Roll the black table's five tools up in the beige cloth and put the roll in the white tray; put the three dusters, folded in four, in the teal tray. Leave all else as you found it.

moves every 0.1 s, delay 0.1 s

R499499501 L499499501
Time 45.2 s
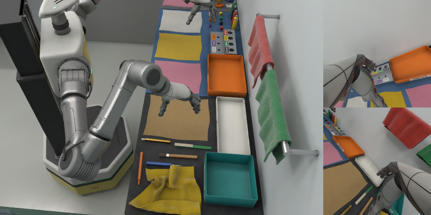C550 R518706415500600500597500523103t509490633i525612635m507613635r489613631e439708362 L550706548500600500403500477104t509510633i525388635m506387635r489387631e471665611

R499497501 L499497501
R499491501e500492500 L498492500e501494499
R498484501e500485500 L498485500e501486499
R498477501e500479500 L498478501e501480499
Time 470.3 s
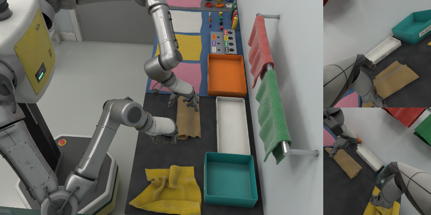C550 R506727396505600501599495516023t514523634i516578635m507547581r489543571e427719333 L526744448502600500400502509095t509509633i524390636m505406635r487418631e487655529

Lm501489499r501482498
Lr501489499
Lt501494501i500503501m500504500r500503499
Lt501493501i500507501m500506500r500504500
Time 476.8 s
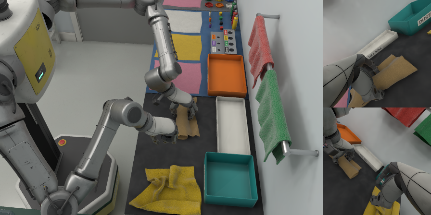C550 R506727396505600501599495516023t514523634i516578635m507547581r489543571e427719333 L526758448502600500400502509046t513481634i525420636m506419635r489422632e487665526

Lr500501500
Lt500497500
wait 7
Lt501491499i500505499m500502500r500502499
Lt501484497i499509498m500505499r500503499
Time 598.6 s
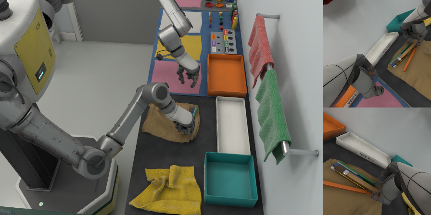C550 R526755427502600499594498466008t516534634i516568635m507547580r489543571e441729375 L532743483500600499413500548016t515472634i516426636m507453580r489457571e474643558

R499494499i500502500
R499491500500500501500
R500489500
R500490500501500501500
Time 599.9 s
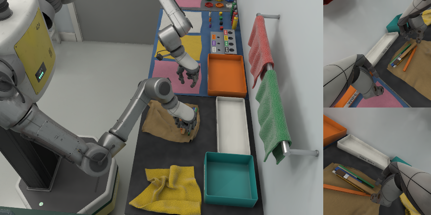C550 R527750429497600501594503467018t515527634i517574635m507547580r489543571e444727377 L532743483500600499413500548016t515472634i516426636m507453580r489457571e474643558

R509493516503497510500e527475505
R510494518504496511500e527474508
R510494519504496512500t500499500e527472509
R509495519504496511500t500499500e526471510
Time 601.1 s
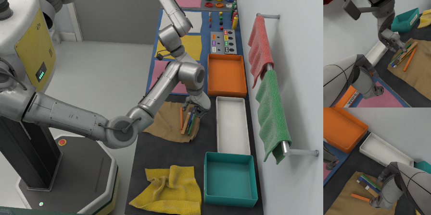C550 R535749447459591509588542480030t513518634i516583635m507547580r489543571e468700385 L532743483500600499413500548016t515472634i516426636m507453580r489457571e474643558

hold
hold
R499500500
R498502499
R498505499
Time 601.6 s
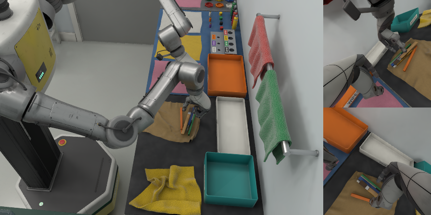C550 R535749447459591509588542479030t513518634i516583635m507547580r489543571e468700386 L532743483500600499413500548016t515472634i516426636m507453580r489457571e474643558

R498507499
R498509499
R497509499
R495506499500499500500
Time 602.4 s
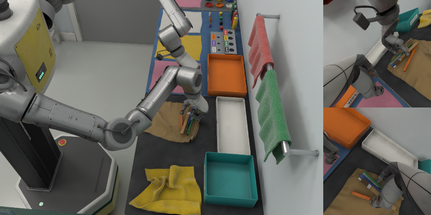C550 R533754447458591508589542481031t513518634i516584635m507547580r489543571e466704385 L532743483500600499413500548016t515472634i516426636m507453580r489457571e474643558

R492499500
R492499499500498500500i501500500
R492499499500498500500
R492499500500497500500
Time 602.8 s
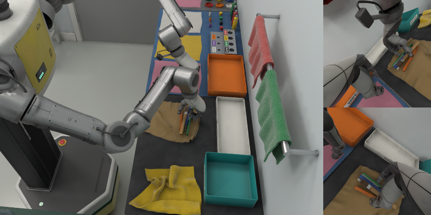C550 R530754447458591507589542485031t513518634i516584635m507547580r489543571e465705383 L532743483500600499413500548016t515472634i516426636m507453580r489457571e474643558

R493499500i500499500
R496499499500499500500
R497499499
hold
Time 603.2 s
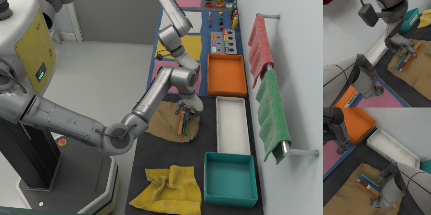C550 R528754447458591506590542487031t513518634i517584635m507547580r489543571e464706382 L532743483500600499413500548016t515472634i516426636m507453580r489457571e474643558

hold
hold
Ri499499500
hold
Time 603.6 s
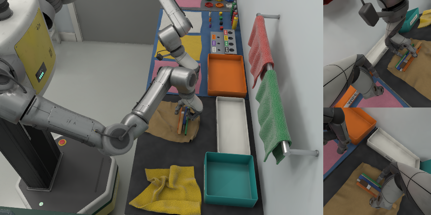C550 R528754447458591506590542487031t513518634i517584636m507547580r489543571e464706382 L532743483500600499413500548016t515472634i516426636m507453580r489457571e474643558

hold
hold
hold
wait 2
Ri501500500
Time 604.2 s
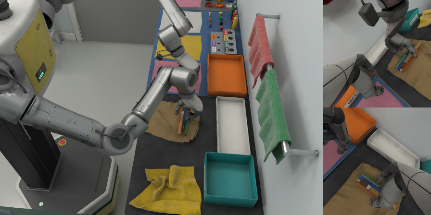C550 R528754447458591506590542487031t513518634i516583636m507547580r489543571e464706382 L532743483500600499413500548016t515472634i516426636m507453580r489457571e474643558

hold
R498499499
R496499499
R494499499
R493499499
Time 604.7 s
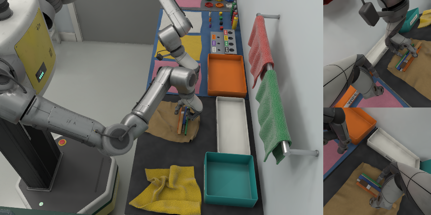C550 R527754447458591506590542487031t513518634i517584636m507547580r489543571e464707382 L532743483500600499413500548016t515472634i516426636m507453580r489457571e474643558

R493499499
R493499499
R493500499i499499499
R494499499
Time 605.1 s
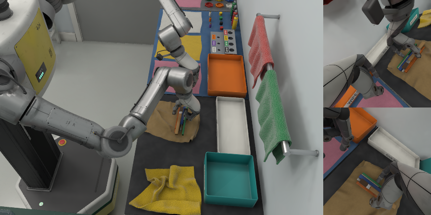C550 R524754447458591506590542487031t513518634i517584636m507547580r489543571e462708380 L532743483500600499413500548016t515472634i516426636m507453580r489457571e474643558

R494499499
hold
R497499499
Ri500500501
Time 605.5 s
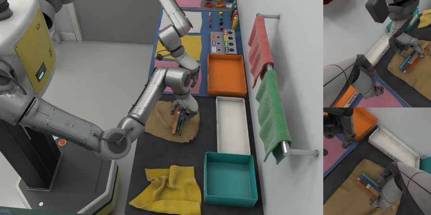C550 R523754447458591506590542487031t513518634i516583635m507547580r489543571e462709380 L532743483500600499413500548016t515472634i516426636m507453580r489457571e474643558

hold
Ri501499501
hold
hold
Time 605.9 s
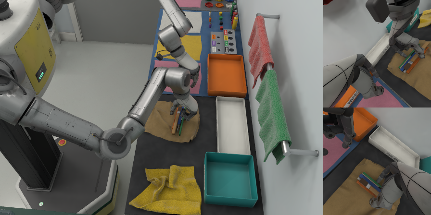C550 R523754447458591506590542487031t513518634i516584636m507547580r489543571e462709380 L532743483500600499413500548016t515472634i516426636m507453580r489457571e474643558

hold
hold
hold
hold
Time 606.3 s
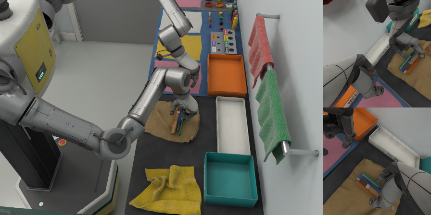C550 R523754447458591506590542487031t513518634i517583636m507547580r489543571e462709380 L532743483500600499413500548016t515472634i516426636m507453580r489457571e474643558

Ri500500499
hold
hold
hold
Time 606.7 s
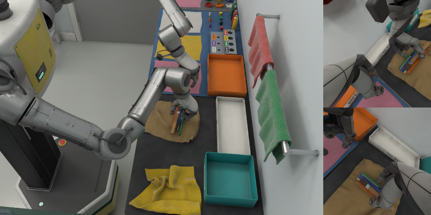C550 R523754447458591506590542487031t513518634i517583635m507547580r489543571e462709380 L532743483500600499413500548016t515472634i516426636m507453580r489457571e474643558

R499498499
R501494498
R503491497
R504489496
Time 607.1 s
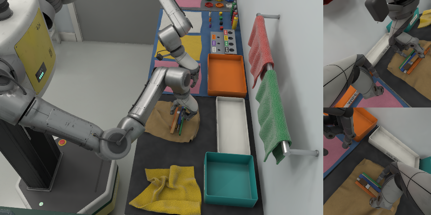C550 R523753447458591506590542487031t513518634i517583635m507547580r489543571e462708380 L532743483500600499413500548016t515472634i516426636m507453580r489457571e474643558

R504488494500500498500i500501501
R506489488499501495500t501504500i500497501e503494490
R507491481498502492500t501505500i500496500
R508493476498503490500i500495500
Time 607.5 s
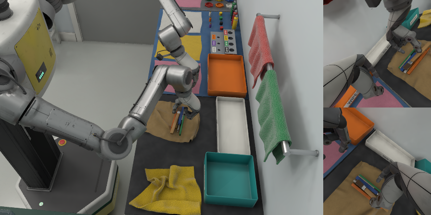C550 R526749443463593506592538486029t513520634i517583636m507547580r489543571e463706375 L532743483500600499413500548016t515472634i516426636m507453580r489457571e474643558

R508495473498504488500t500503499i500496499
R507496472498504487500t501511498i501488498m500500497r500500498
R506497473498503487500t500499500i500499500m500500501r499500500
R505499475498503488500t500505499i500495499m500500499r500500499
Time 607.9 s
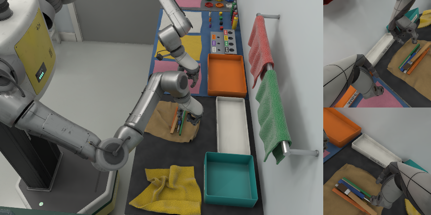C550 R530747432480598504596520480016t515527633i517574634m507547579r489543570e459708365 L532743483500600499413500548016t515472634i516426636m507453580r489457571e474643558

R503502477497503488500t500497501i499503501m500500502r500500501
R502504480497503489500t500503500i500497500
R501505482498502490500t501510498i501490498m500500498r500500498e491504485
R500503486498502493500t500501500i500499500m500501500r500500501
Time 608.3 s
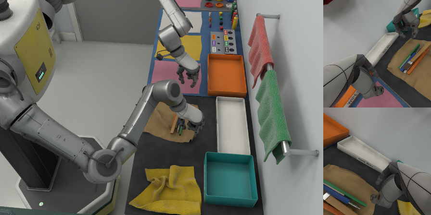C550 R533748424495600501597505476018t515527634i517575635m507547580r489543571e455711360 L532743483500600499413500548016t515472634i516426636m507453580r489457571e474643558

R499502492499501496500t499497501i499503501m500500501r500500501
R499500496m500500502
R499500498500500499500
hold
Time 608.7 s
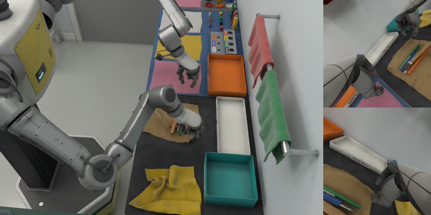C550 R533749420502600500597498474017t515527634i516574636m507547580r489543571e453712356 L532743483500600499413500548016t515472634i516426636m507453580r489457571e474643558

hold
Rt500501500i500499500 Lt500499500i500501500
L499500497
R499500500 L500502494
R499501500500501500500 L503505487500501500500
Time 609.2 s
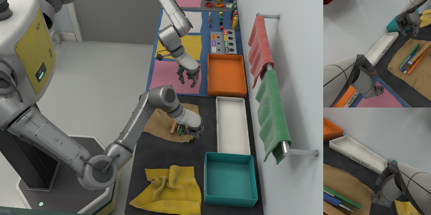C550 R533749419503600500597497474017t515527634i516574636m507547580r489543571e453712356 L533743482500600499413500548015t515472634i516427636m507453580r489457571e475644557

R500502499 L505508480500501499500
R500503498500501500500 L506510475
R500504498500502500500 L506510473499501498500
R499504499 L507510473
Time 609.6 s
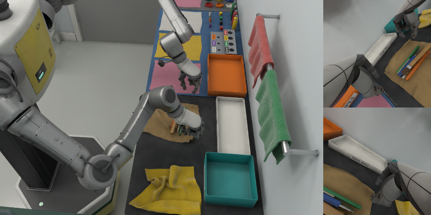C550 R533750419502600499596498473017t515527634i517574636m507547580r489543571e453712357 L535747474501600499413501549015t515471634i516427636m507453580r489457571e479649550

R499504500500501500500 L506510477
R499505500 L503509483
R499506500 L502508489
R499506500 L501508493500500499500
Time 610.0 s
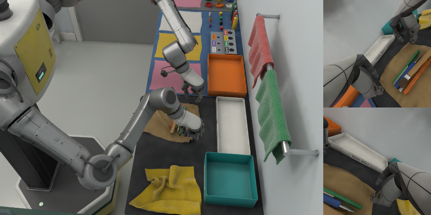C550 R534753419502600499596498471017t515527634i517574636m507547580r489543571e452713357 L538752465501600499413502550015t515471634i516427636m507453580r489457571e483653543

R499506500 L500507495
R499505499 L499506497
R499504500 L499506498
R499502500 L499504498
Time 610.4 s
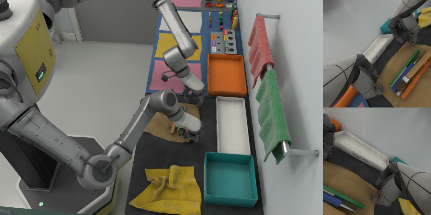C550 R534756419502600499596498471017t515527634i517574636m507547580r489543571e451714358 L538755463502600499414502550015t515471634i516427636m507453580r489457571e483656541

R499501500 L499502499
hold
hold
hold
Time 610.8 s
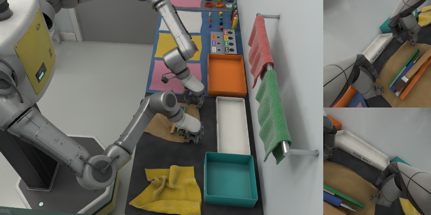C550 R533756419502600499596498471017t515527634i517574636m507547580r489543571e451715358 L538756463502600498413503550015t515471634i516427636m507453580r489457571e483657541

hold
R499500500
L499500499
R499501500 L498502500
R499502500 L498503500
R499503500 L498503500
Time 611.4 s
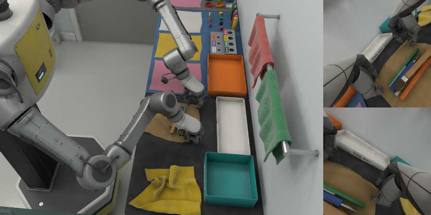C550 R533757419502600499596498471017t515527634i517574636m507547580r489543571e451715358 L538757463502600499413503550015t515471634i516427636m507453580r489457571e483657541

R499503499 L498503500
L498503500
R499500499
hold
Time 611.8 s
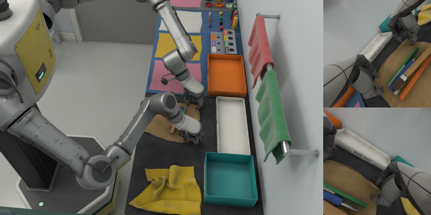C550 R533758419502600499596498471017t515527634i517574636m507547580r489543571e451715358 L538758463502600499414503550015t515471634i516427636m507453580r489457571e483658541

R500500500500501500500
hold
R499499500
hold
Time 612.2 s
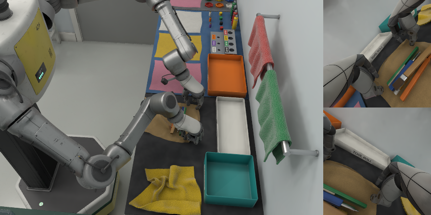C550 R534758419502600499595498470017t515527634i517574636m507547580r489543571e451715358 L538758463502600499414503550015t515471634i516427636m507453580r489457571e483658541

Rt501503500i500498500 Lt500499500i500503500
Rt500504499i500496499m500500499r500500499 Lt500498500
R499499500500500499500t500506499i500494499m500500497r500500497 Li500504500
Rt501502500i500497500m499500500r501500500 Lt500497499i500504499
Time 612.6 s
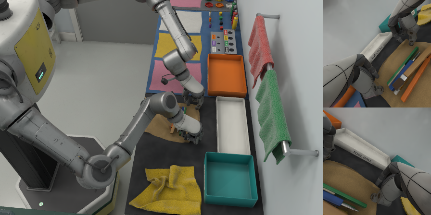C550 R534758419503600499595497470011t515531634i517570635m507547579r489543570e451715358 L538758463502600499414502550013t515471634i516429636m507453580r489457571e483658541

Rt500501500i500499500m500500501r500500501 L499500500499500499500t501493498i501508498m500500498r500500498
Rt500504499i500497499m500500499r500500499 Li501507498m500500496r500500497
R499499499500500499500t500501500i500498500m500500501r499500501 Lt500495499r500500497
Rt501503501i500497501 L498499500500500499500t500498500m500500496r500500497
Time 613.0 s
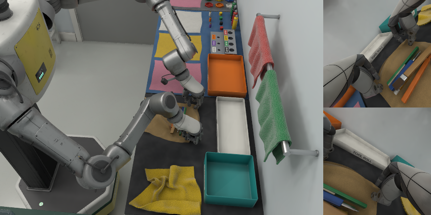C550 R534758419503600499595497470007t516534633i517568635m507547578r489543570e450716358 L538759463503600498414503550003t516464633i517437634m507453577r489457569e483659541

R498499500499500499500 Lm500500497r500500497
Rt500503500i500496500 L498499500499500499500m500500497r500500497
R499499500500500499500t500503499i500496499 Lt500499500i500501500m500500497r500499497
Rt501506498i501493498m500500497r500500497 L499499500500500499500m500499498
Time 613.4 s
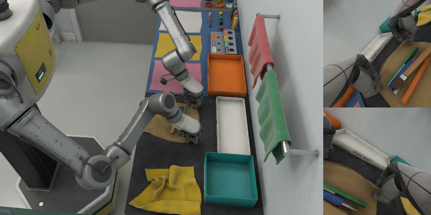C550 R533758419505600499595495470002t516536634i517564635m507547580r489543572e450716358 L538759464504600497414505550001t516463633i517438634m507453573r489456565e483659542

Rt500499500i500499500m500501500r501500500 L499499499
Rt500503499i500497499m500500499r500500499 Lt500499500i500501500r500499499
Ri500498499m500500497r500501497 Lt500498500
Rt500503499r500500497
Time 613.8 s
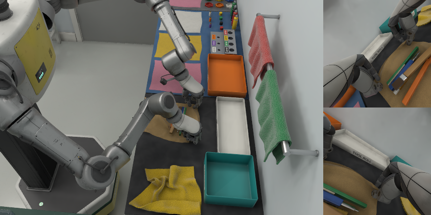C550 R534758419505600499595495470000t517539633i518560634m507547578r489544570e450716358 L538759463504600497414505550000t517462633i518439634m507452572r489455564e483659542

Rt500502500r500500497 Li500501500
Rm500500497r500500497
Rm500500497 Li500501500
Rm500500497r500501498 Lt499499500i500501500
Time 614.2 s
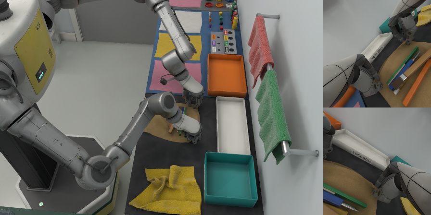C550 R534758419505600499595495470000t517541633i518559634m507547575r489544566e450716358 L538759463504600497414505550000t517461633i518440634m507452572r489455563e483659542

Ri500499500m500500497r500501498 Lt500498500
Lt500498500i500501500
Lt500498500i500502500
Rt500502500
